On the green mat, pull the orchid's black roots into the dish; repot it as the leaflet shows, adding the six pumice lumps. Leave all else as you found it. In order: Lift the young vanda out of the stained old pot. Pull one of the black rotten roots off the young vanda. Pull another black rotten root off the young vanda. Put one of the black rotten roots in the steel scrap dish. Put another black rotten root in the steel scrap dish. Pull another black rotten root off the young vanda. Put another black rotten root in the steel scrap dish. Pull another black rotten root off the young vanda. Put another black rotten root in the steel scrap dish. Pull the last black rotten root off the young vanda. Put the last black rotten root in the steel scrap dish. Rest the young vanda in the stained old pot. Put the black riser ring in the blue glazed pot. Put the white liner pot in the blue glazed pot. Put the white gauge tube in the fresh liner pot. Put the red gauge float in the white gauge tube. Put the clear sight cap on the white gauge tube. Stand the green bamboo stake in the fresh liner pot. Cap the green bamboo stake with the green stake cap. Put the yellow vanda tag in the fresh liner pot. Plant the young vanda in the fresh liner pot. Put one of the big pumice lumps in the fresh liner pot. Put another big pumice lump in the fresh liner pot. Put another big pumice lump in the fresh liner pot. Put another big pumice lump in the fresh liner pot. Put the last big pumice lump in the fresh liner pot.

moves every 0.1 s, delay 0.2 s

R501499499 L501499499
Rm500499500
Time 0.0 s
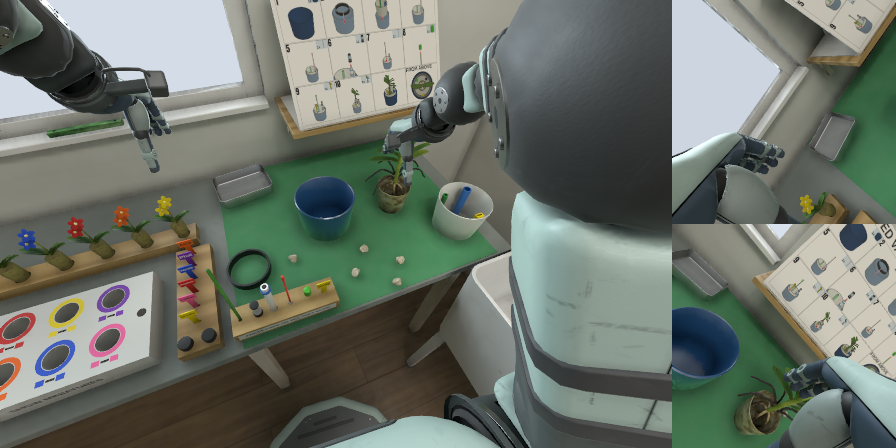C550 R531582357499600500474500597080t513490603i518589604m503590605r489590602e526508271 L433561341500600500525501403081t513510603i518411604m503411605r489410602e418513252 E485550

Ri498500500m500484499r500491501
R500500499i496500500m500463488r500464495
Ri496500500m501452468r502446473
Ri497500500m502463463r502455456
Rm502482471r502478459
Rm501495487r501496477
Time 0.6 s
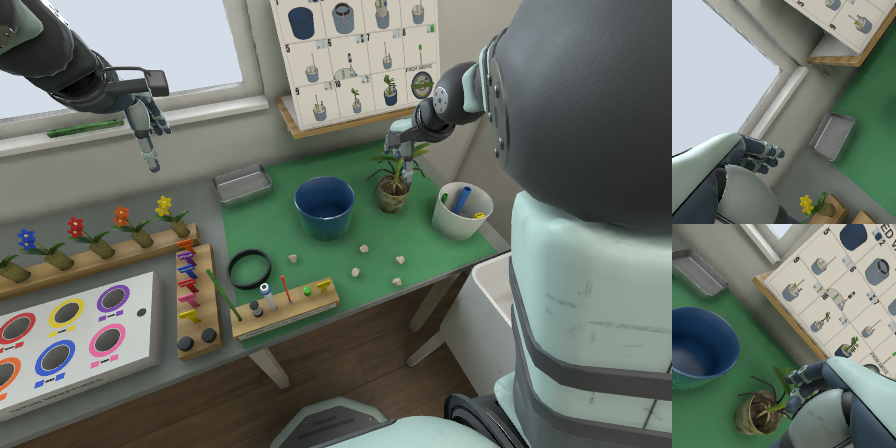C550 R531583357499600500474500597063t513490603i514589604m504541579r491538580e526508271 L434561341500600500525500403081t513510603i518411604m503411605r489410602e418513252 E485550

Rm500498494
Rm500500496r500500497
Lm500501500
Li498500500m500516499r500509501
Li497500500m500537488r500536496
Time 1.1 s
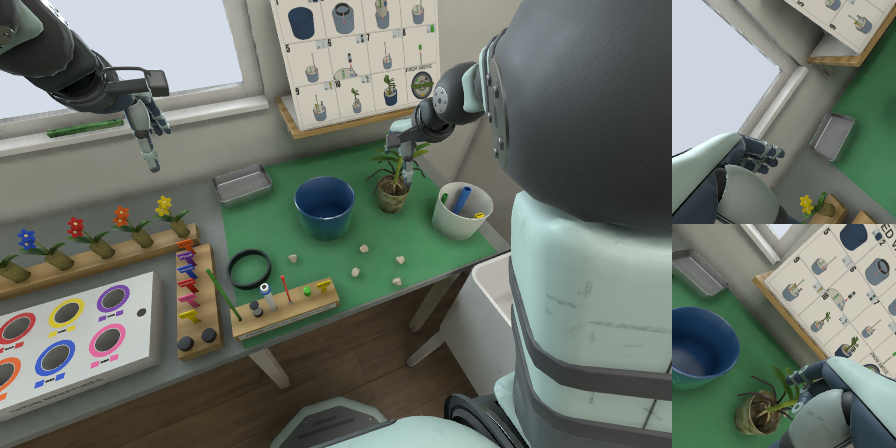C550 R531583357499600500474500597061t513489603i513589604m505536563r491534556e526508271 L434561341500600500525500403081t513510603i518411604m503411605r489410602e418513252 E485550

Li496500500m501548468r502554473
Li497500500m502537463r502546457
Li498500500m502518471r502523461
Lr501505479
Lm500502494r500501493
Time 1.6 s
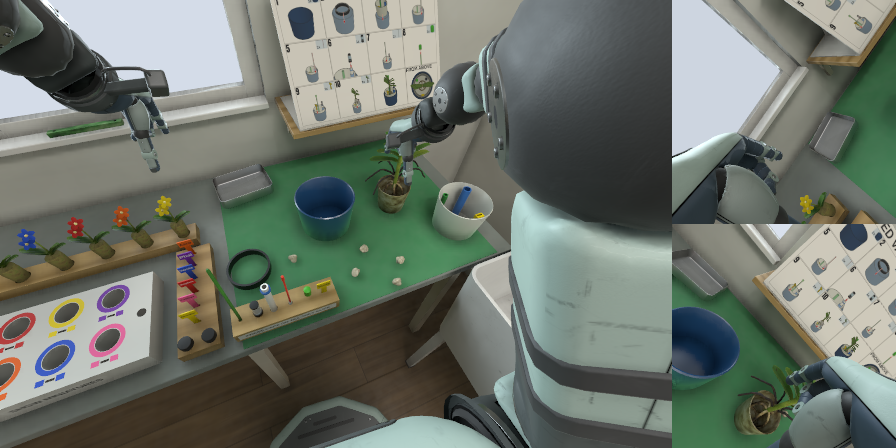C550 R531583357499600500474500597061t513489603i513589604m505537563r491534555e526508271 L434561341500600500525500403061t513510603i513411604m505463570r491467565e418513252 E485550

Lm500500496r500500496
R501496499 L500497499r500499496
R501489499e500491501 L500490499e500491501
R500481499e500482502 L501481498e500482501
R500476498e500478501 L501476498e501478501
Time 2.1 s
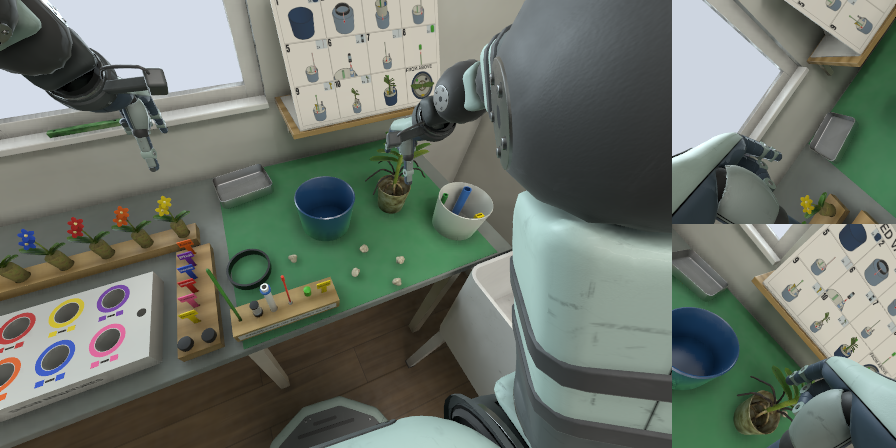C550 R531582357499600500474500597061t513489603i513589604m505537563r491534555e526507270 L433560341500600500525500403061t513511603i513411604m505463563r491466556e418513252 E485551

R501476498e501479501 L500475498e502479502
R501478499e500480502 L500477499e501480502
R500484500e499481504 L501484500e499482503
R500492500e499489504 L501493500e498489503
hold
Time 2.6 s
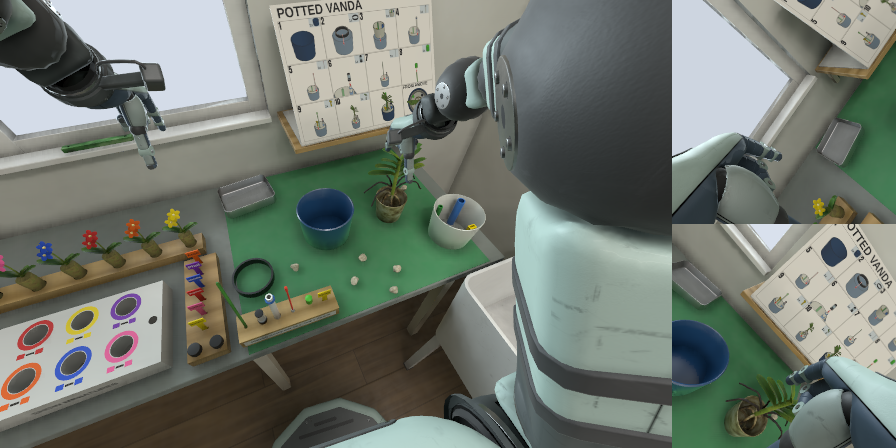C550 R531582357499600500474500597061t513489603i513589604m505537563r491534555e526508271 L433560341499600500525501403061t513511603i513411604m505463562r492466555e418513252 E485550

hold
hold
hold
hold
Re507498500
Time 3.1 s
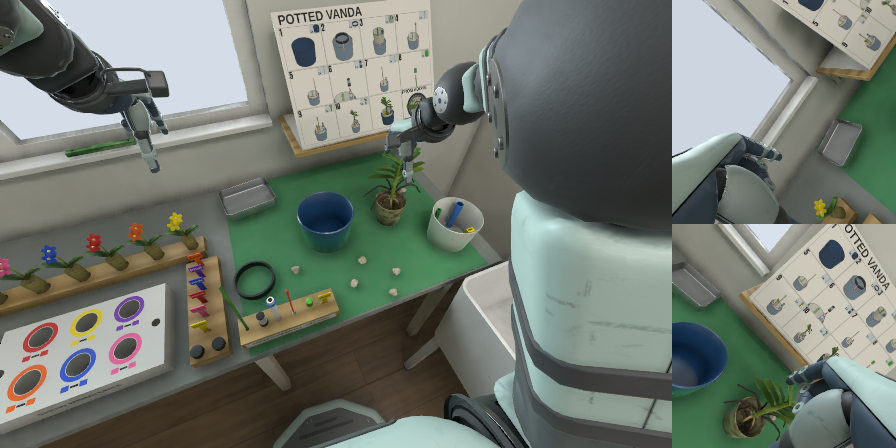C550 R531583357499600500474500597061t513489603i513589604m505537563r491534555e526508271 L433561341500600500525500403061t513511603i513411604m505463562r492466555e418513252 E485550

Re514495499
Re514494499
R501499498
hold
hold
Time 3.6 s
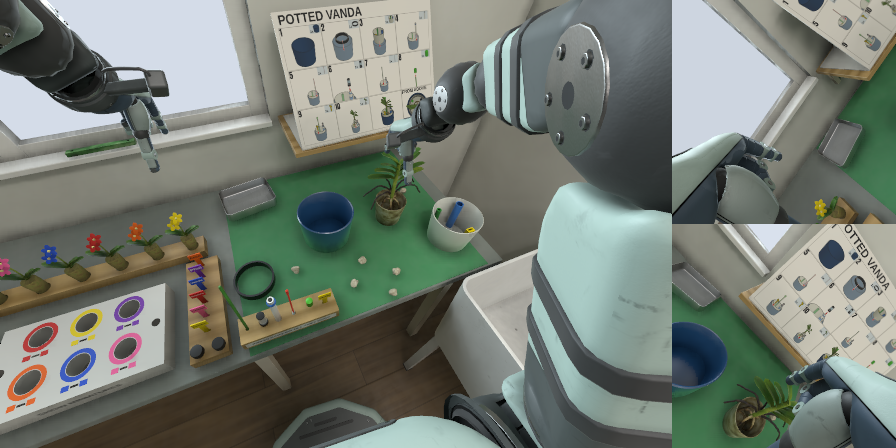C550 R531583357499600500474500597061t513489603i513589604m505537563r491534555e530506270 L433561341499600500525501403061t513511603i513411604m505463562r492466555e418513252 E485550

hold
B502499496
B509494484
B519487466
B527481451
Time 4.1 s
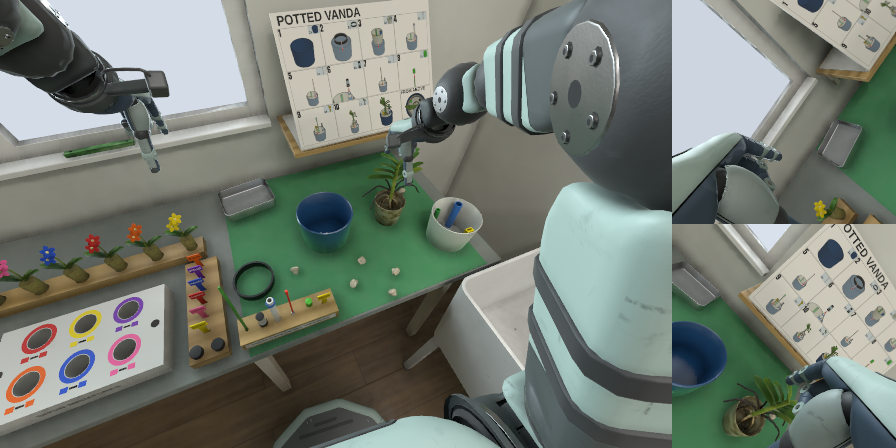C550 R531582357499600500474500597061t513489603i513589604m505537563r491534555e531506271 L434561341500600501525501403061t513511603i513411604m505463562r492466555e419513254 E485550

R505504506 B531478442
B531477443
B527480451
B519487465
B508494483
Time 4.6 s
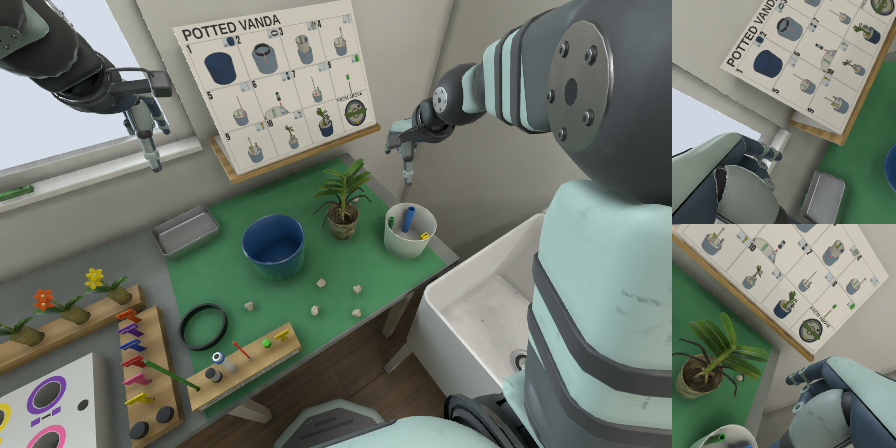C551 R531583356499600499474501597061t513489603i513589604m505537563r491534555e530505268 L433561341499600500525500403061t513511603i513411604m505463562r492466555e417513250 E485550

hold
hold
L498500499
hold
hold
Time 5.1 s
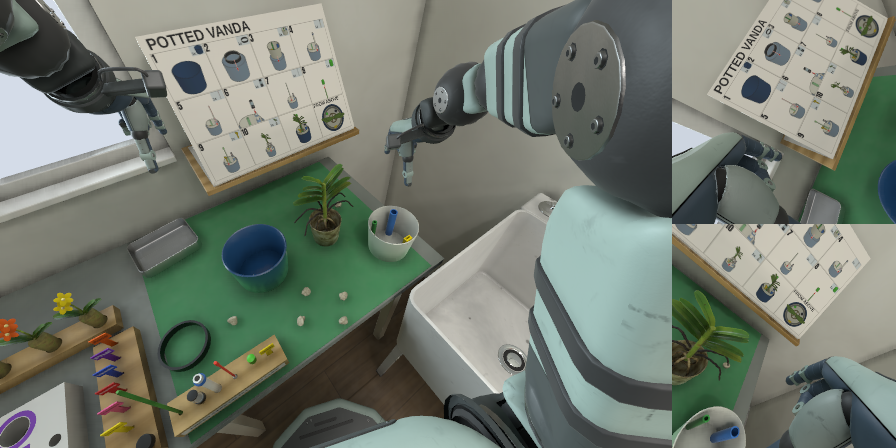C550 R531582357499600500474499597061t513489603i513589604m505537563r491534555e531506271 L434560341500600501525501403061t513511603i513411604m505463562r492466555e418513253 E485551

hold
hold
hold
hold
E501500
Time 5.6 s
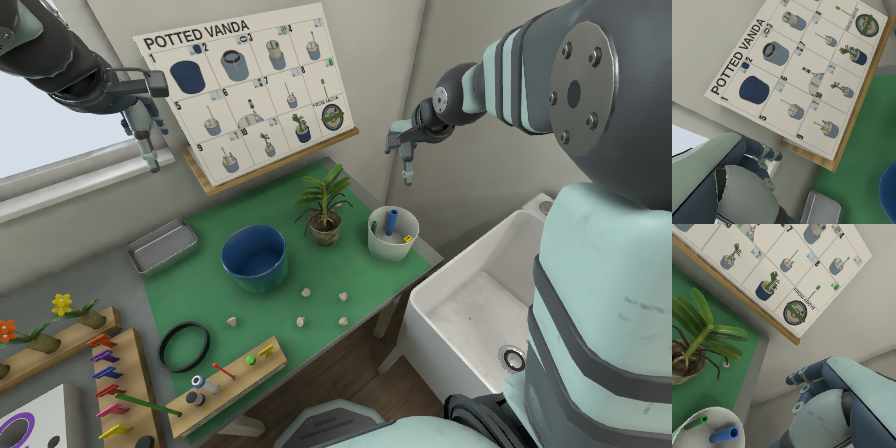C550 R531583357499600500474500597061t513489603i513589604m505537563r491534555e530506270 L433561341499600500525501403061t513511603i513411604m505463562r492466555e418513252 E485550

E515500
E542501
E574502
E595503
E596503
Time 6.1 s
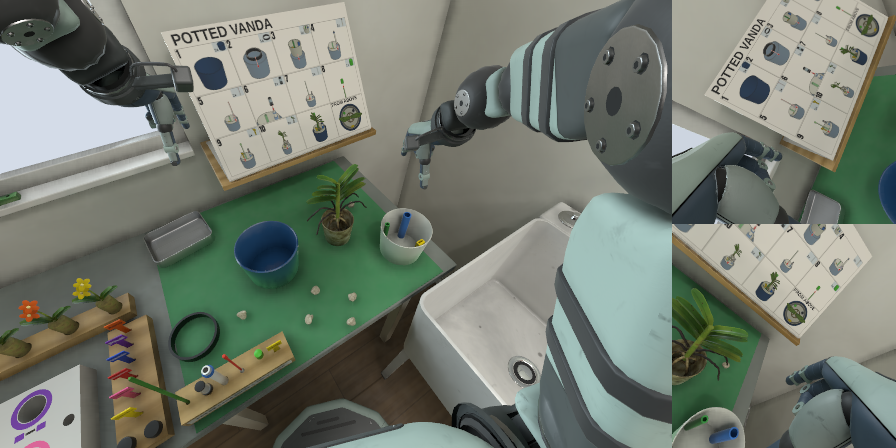C551 R549583351499600500489500599061t513489603i513589604m505537563r491534555e535506265 L450561350500600500511500401061t513511603i513411604m505463562r492466555e422513264 E493551

E574502
hold
hold
hold
hold
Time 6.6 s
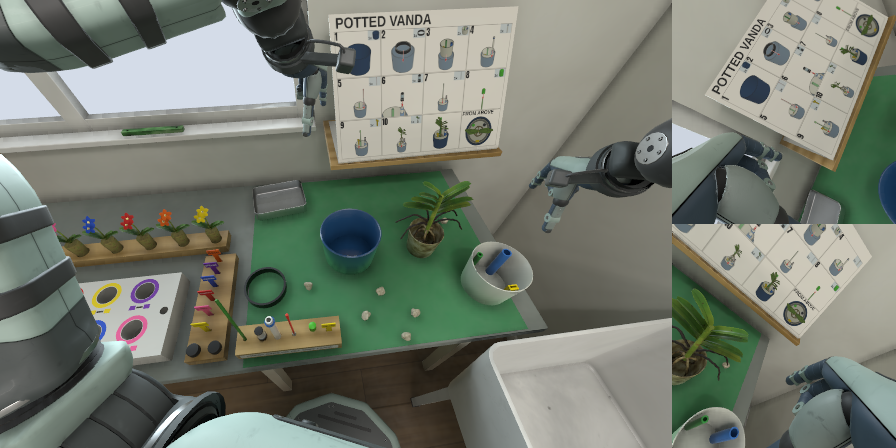C551 R588582327499600500525500597061t513489603i513589604m505537563r491534555e545505251 L495560360500600501475500403061t513511603i513411604m505463562r492466555e438513290 E514551

hold
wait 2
R498505500503504503500t500503501i500497501
R495512502506509506500t500506501i500494501
R493516503507511509500t500509501i500491501
R493517504508512510500t500511501i500490501
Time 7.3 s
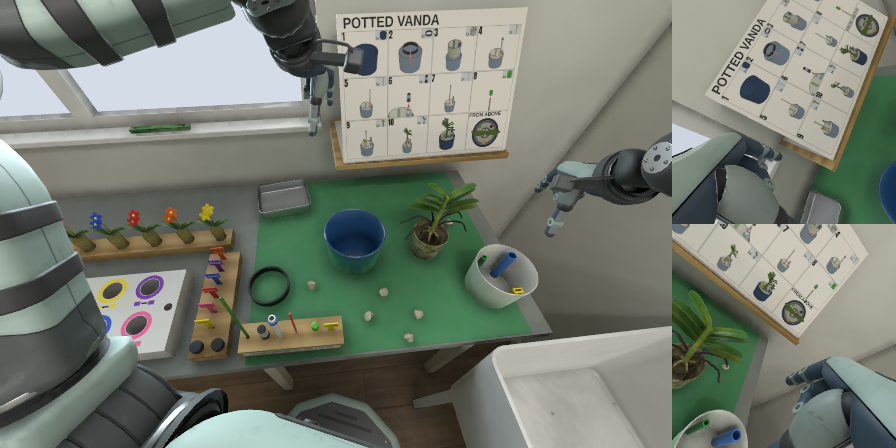C551 R587585327495600505532497595057t513492604i513586605m505537563r491534555e545506251 L496560360500600501474500403061t513511603i513411604m505463562r492466555e439513291 E515551

R493518504509513510500t500511500i500490500
R492518503509514510500t500511500i500489500
R492519503508514510500t500511500i500489500
R492519504508513510500t500511500i500489500e510503508
R492518504509513509500t500510500i500489500e511504509
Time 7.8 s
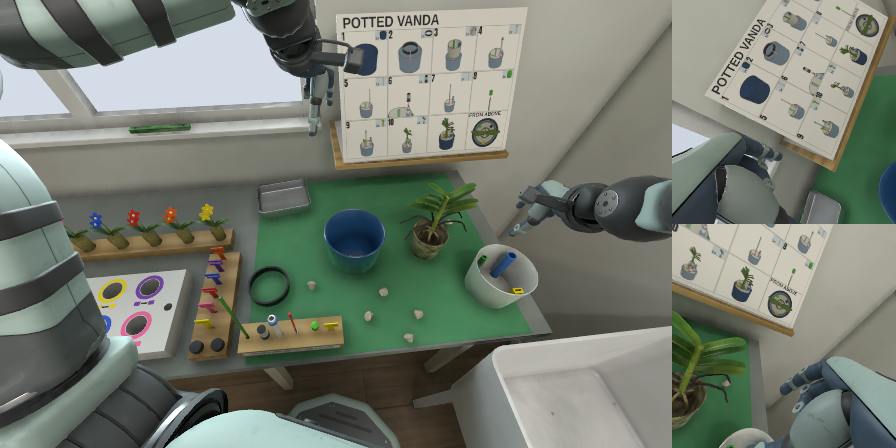C551 R583595330479595523555492583033t513508605i513570605m505537563r491534555e547507255 L496560360500600501474500403061t513511603i513411604m505463562r492466555e439513291 E515551

R492518503509513510500t500509500i500489500e505506513
R492519503509513510500t500508500i500495500e507507514
R491519504509513510500t500503500i500496500e508509515
R491519504509514510500t500504500e509510516
R492518504508514510500t500504499i500493499e506512518
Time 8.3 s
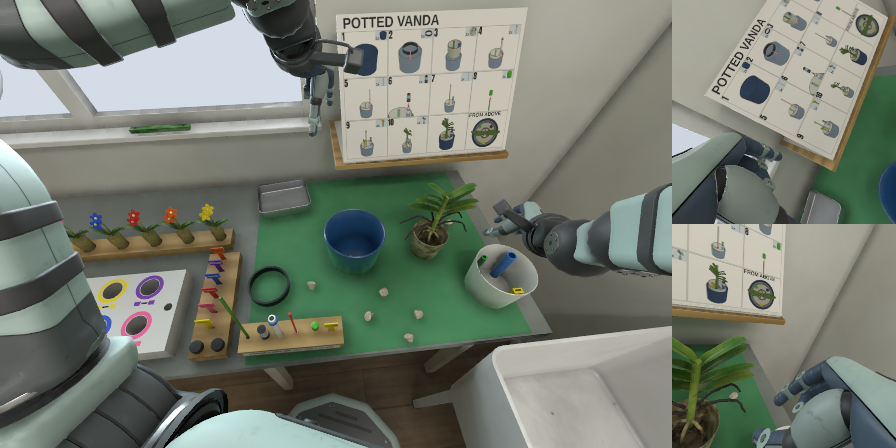C551 R578605334470584545576492565014t513520605i513558606m505537563r491534555e551510261 L496560360500600501474500403061t513511603i513411604m505463562r492466555e439513291 E515551

R492518504508513510500t501516495i502483494m500500498r500500498e504514520
R491519504509513509500t500502499i500498499m500500499r501500500e500517523
R491519504509514509500t500498501i499505501m500500501r500500501e499520524
R491519504509514510500t499493502m500500501r500500501e502523525
R491518505509514510500e505526525
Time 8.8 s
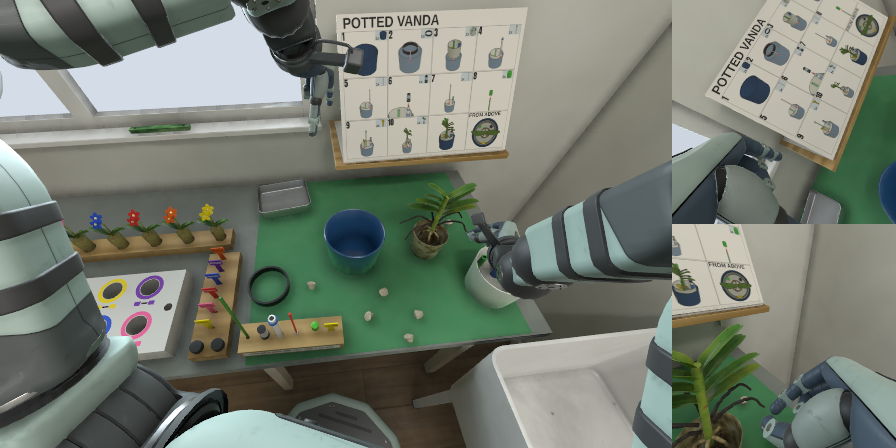C551 R573616337470570565590499543004t513527603i514550604m505537562r492534555e553518272 L496560360500600501474501403061t513511603i513411604m505463562r492466555e439513291 E515551

R492518505509514510500e505530526
R491520508509513510500e502534526
R490521512509512509500e499536525
R491519517506509506500e498531519
R493515520e504523513
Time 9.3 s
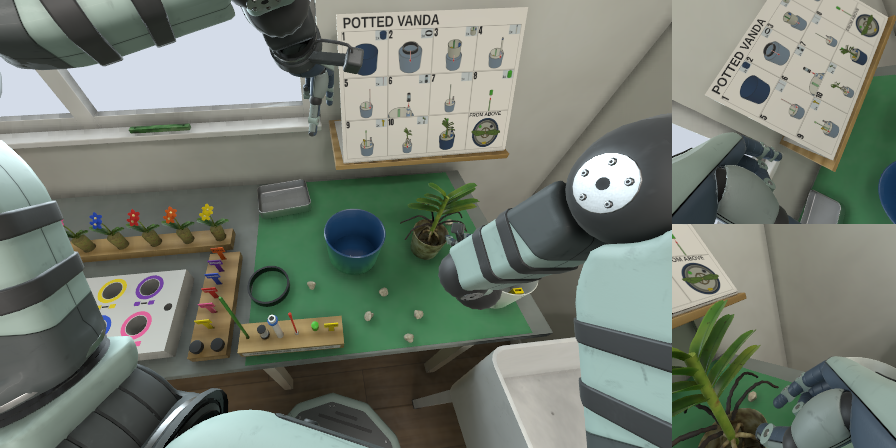C551 R568627342476553581597513520010t513523604i513555605m505537562r492534556e554535285 L496560360500600501474501403061t513511603i513411604m505463562r492466555e439513291 E515551

R496509512e506513507
hold
R501499499
hold
R500500500
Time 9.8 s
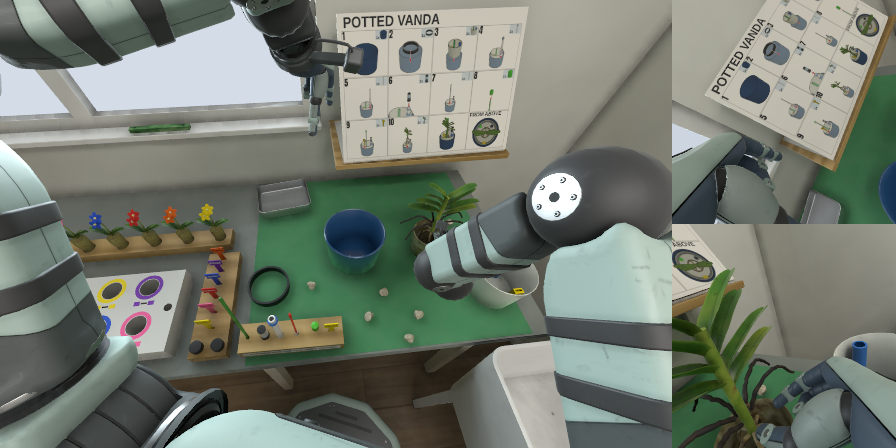C551 R566631348478551583597514517010t513523604i513555605m505537562r492534556e556541289 L496560360500600501474501403061t513511603i513411604m505463562r492466555e438513290 E515551

R498504505
R496508511499500501500
R495509512498499501500
R496508511
R497507510
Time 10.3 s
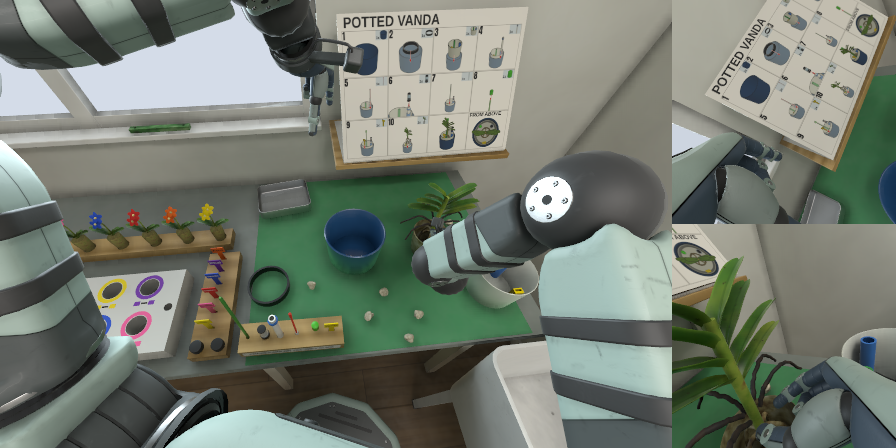C551 R564634352477552582597515518010t513523604i513555605m505537562r492534556e556543290 L496560360500600501474500403061t513511603i513411604m505463562r492466555e439513290 E515551

R497506508
R498503504
R499501501
hold
hold
